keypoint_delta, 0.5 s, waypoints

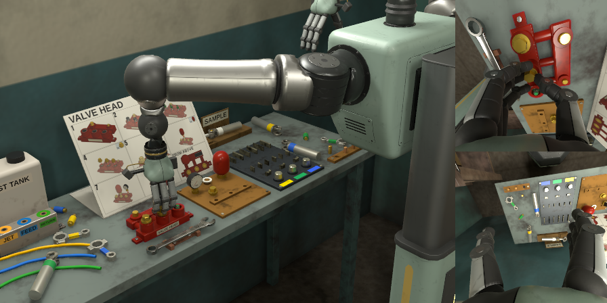R 287 477 1760, 0 100 0, -77 0 -64, 126, tips 0 -75 145, 23 74 147, 0 74 147, -23 74 147. L -200 810 1356, 3 100 -6, -41 7 91, 13, tips 0 13 144, 23 -6 145, 0 -18 147, -23 -6 145. Base. Camera 873, -1 43 90, 100 3 0

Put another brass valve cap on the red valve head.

R499500500500500499500500499 L509502499509499489464501513t500498499i500500500m500504499r500500500 B500499500
